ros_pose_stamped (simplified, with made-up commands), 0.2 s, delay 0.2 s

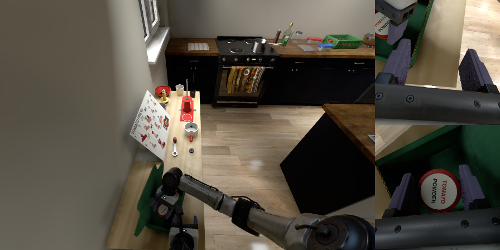R 439 -119 91, -19 61 -77, 96 29 0, 56. L 320 -149 179, 47 -53 -71, -75 -66 0, 68. Base. Camera 217 -58 865, 49 -50 -72, -71 -70 0
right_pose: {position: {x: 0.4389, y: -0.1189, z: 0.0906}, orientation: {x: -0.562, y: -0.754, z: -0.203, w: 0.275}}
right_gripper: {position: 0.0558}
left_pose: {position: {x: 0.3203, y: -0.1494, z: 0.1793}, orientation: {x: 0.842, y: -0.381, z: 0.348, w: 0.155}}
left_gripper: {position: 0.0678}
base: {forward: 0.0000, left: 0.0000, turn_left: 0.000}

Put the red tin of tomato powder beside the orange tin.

right_pose: {position: {x: 0.4388, y: -0.1209, z: 0.0469}, orientation: {x: -0.562, y: -0.753, z: -0.203, w: 0.274}}
right_gripper: {position: 0.0480}
left_pose: {position: {x: 0.3200, y: -0.1493, z: 0.1793}, orientation: {x: 0.842, y: -0.381, z: 0.348, w: 0.155}}
base: {forward: 0.0001, left: 0.0001, turn_left: 0.000}
